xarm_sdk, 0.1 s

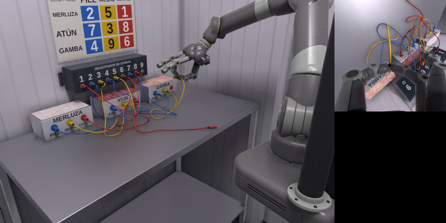R 666 -24 156, 32 56 -77, 8 79 61, 4, tips 0 -16 158, 30 95 176, 0 12 160, -30 95 177. Base. Camera -266 682 475, 76 -52 -39, -58 -82 -2
arm.set_servo_cartesian([666.3, -23.8, 156.4, 141.4, 11.8, 165.0])
arm.set_gripper_position(22)
arm.move_thumb(0.0, -15.6, 158.4)
arm.move_index(30.3, 94.6, 175.9)
arm.move_middle(0.0, 11.5, 160.4)
arm.move_ring(-30.3, 94.7, 176.7)
base.move(0.0, 0.0, 0.0)

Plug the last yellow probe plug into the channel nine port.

arm.set_servo_cartesian([690.0, -0.6, 167.1, 127.2, 11.3, 166.7])
arm.set_gripper_position(0)
arm.move_thumb(0.0, 0.3, 147.4)
arm.move_index(30.3, 94.3, 176.0)
arm.move_middle(0.0, -12.5, 144.4)
base.move(0.1, 0.0, 0.0)
